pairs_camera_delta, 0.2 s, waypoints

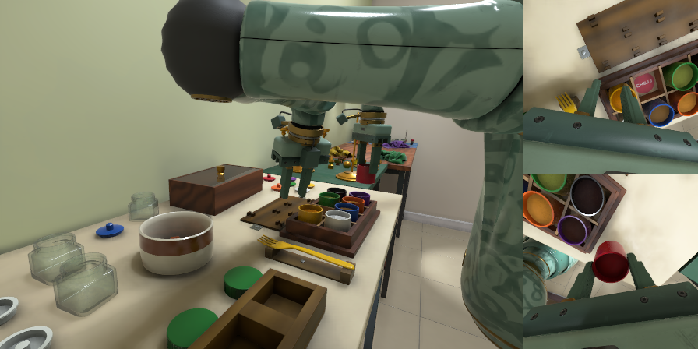R 299 -22 764, -2 97 23, -22 -23 95, 52. L 70 37 591, -12 89 44, 92 -7 39, 34. Base. Camera 265, 3 -97 -22

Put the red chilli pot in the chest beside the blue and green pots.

R: position x=-42 y=+7 z=-38 rotation rx=-0.1 ry=-0.1 rz=+0.5 grip=-10 | L: position x=-56 y=-3 z=-6 rotation rx=+0.9 ry=-5.0 rz=-0.4 | base forward=+0 left=+0 turn_left=+0.0
